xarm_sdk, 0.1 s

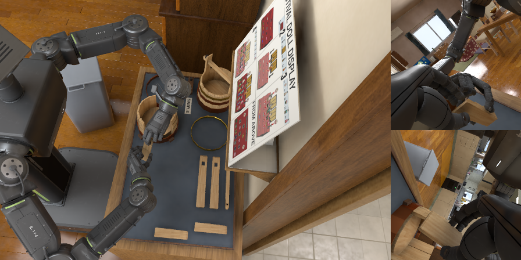R 422 -40 158, 36 85 -38, -91 41 7, 26, tips 12 19 104, 20 57 106, 6 58 105, -8 36 47, -18 35 43. L 441 -11 221, -19 -32 -93, 37 86 -36, 18, tips 12 -24 104, 20 -54 106, 5 -55 105, -8 -33 55, -18 -33 50. Base. Camera 571 -463 1183, 2 46 -89, 99 8 6
right.set_servo_cartesian([422.4, -39.5, 157.9, 169.4, 67.2, -124.1])
right.set_gripper_position(278)
right.move_thumb(12.2, 18.8, 104.4)
right.move_index(20.4, 57.3, 105.7)
right.move_middle(5.5, 58.2, 105.3)
right.move_ring(-8.0, 35.5, 47.1)
right.move_little(-18.4, 35.2, 42.7)
left.set_servo_cartesian([441.2, -10.7, 220.8, -158.6, -2.6, 155.8])
left.set_gripper_position(194)
left.move_thumb(12.4, -23.5, 104.3)
left.move_index(19.7, -54.2, 105.5)
left.move_middle(5.5, -54.9, 105.1)
left.move_ring(-8.3, -33.5, 55.2)
left.move_little(-18.0, -33.0, 50.0)
base.move(0.0, 0.0, 0.0)

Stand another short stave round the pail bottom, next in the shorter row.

right.set_servo_cartesian([422.5, -39.6, 157.7, 168.9, 67.2, -124.5])
right.set_gripper_position(124)
right.move_thumb(13.6, 30.9, 102.1)
right.move_index(18.7, 50.3, 103.5)
right.move_middle(5.0, 52.8, 103.1)
right.move_ring(-8.1, 35.2, 47.3)
right.move_little(-18.1, 35.3, 42.7)
left.set_servo_cartesian([439.5, -11.5, 215.4, -158.7, -2.3, 155.8])
left.set_gripper_position(98)
left.move_thumb(12.4, -27.5, 104.3)
left.move_index(19.7, -48.2, 105.5)
left.move_middle(5.5, -50.0, 105.1)
left.move_ring(-8.3, -33.5, 55.3)
left.move_little(-17.9, -33.0, 50.0)
base.move(-0.2, 0.1, 0.0)
